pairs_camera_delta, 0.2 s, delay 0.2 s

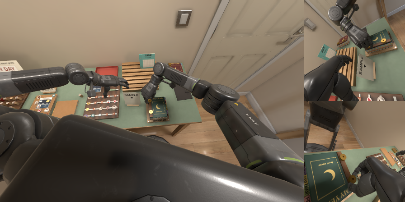R -14 -5 672, 0 47 88, -72 61 -33, 11, tips 16 29 124, 15 66 125, 7 44 64, -10 41 58, -22 40 52. L -206 -53 601, 0 47 88, -87 44 -24, 96, tips 15 23 117, 21 -117 118, 4 -118 119, -13 -118 115, -28 -115 94. Base. Head 17 62. Camera 669, 0 -47 -88

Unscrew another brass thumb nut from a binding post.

R: position x=+2 y=+1 z=-1 rotation rx=-0.3 ry=+21.5 rz=+39.7 grip=+10 thumb thumb_x=+0 thumb_y=-7 thumb_z=+0 index index_x=+0 index_y=+8 index_z=+0 middle middle_x=+0 middle_y=+0 middle_z=+5 ring ring_x=+0 ring_y=+0 ring_z=+3 little little_x=+1 little_y=-1 little_z=+3 | L: position x=+2 y=+0 z=-1 rotation rx=+0.1 ry=+0.0 rz=+0.0 thumb thumb_x=+0 thumb_y=+0 thumb_z=+0 index index_x=+0 index_y=+0 index_z=-1 middle middle_x=+0 middle_y=-1 middle_z=+0 ring ring_x=+0 ring_y=+0 ring_z=+0 little little_x=+0 little_y=+0 little_z=+0 | base forward=+0 left=+0 turn_left=+0.0
